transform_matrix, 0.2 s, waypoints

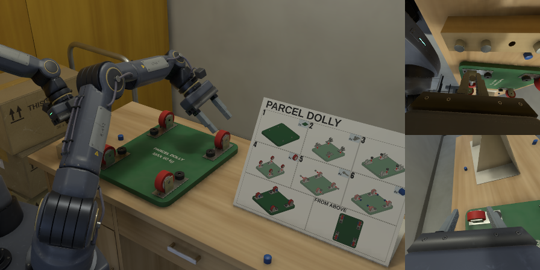R 639 -200 865, 11 -72 -68, -98 1 -17, 66. L 382 106 834, -2 -64 -77, 100 -3 0, 14. Base. Camera -411 -912 1550, 70 52 -50, 59 -81 -2
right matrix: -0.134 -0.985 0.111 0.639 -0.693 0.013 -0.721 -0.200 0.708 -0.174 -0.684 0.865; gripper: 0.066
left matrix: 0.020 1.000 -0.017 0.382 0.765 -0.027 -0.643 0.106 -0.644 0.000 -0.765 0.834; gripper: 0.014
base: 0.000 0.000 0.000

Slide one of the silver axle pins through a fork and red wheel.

left matrix: 0.019 1.000 -0.017 0.381 0.765 -0.025 -0.644 0.106 -0.644 -0.001 -0.765 0.833; gripper: 0.000
